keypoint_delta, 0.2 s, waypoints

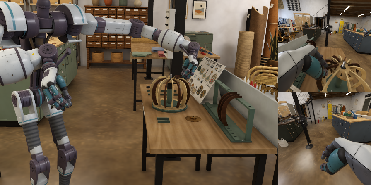R -288 374 1072, 56 81 -18, -30 0 -95, 15, tips 21 40 154, 33 75 155, 9 75 155. L 301 416 1785, -50 80 -32, -39 12 91, 0, tips 22 -47 153, 30 -69 155, 7 -66 153. Base. Camera 1437, 1 29 96, 100 -2 0

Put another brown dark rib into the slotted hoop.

R500500499502501506500501498t500500500i500500500 L500500500500501500500501500t500486495i500506498m500505498 B500500500
